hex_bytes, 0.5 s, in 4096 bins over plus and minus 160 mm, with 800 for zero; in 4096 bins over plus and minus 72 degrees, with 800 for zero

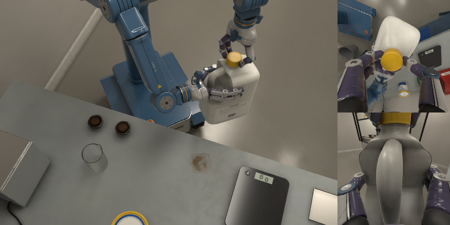R 150 948 666, 91 12 41, 42 -11 -90, 110, tips 0 -62 146, 12 66 148, -12 65 147. L 166 852 674, -5 100 -7, 65 -2 -76, 38, tips 0 25 144, 12 -29 146, -12 -31 146. Camera 2036, -4 87 50, 100 5 0

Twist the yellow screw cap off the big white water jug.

8008008008008008003E38008008008008008008008008008007F88038018047A3D14800800800800800800800800800
